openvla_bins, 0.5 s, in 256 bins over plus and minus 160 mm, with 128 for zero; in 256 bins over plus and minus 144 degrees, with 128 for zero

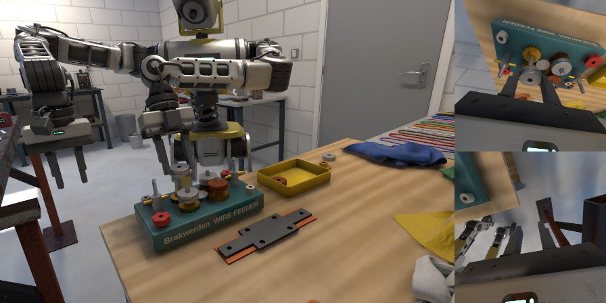R -329 59 539, 5 94 33, -84 22 -50, 33. L -104 32 546, 25 97 -1, 84 -21 49, 43. Base. Camera 327, -5 -95 -32

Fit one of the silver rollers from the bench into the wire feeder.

128 128 128 128 128 128 75 124 133 132 128 127 128 76 128 128 128
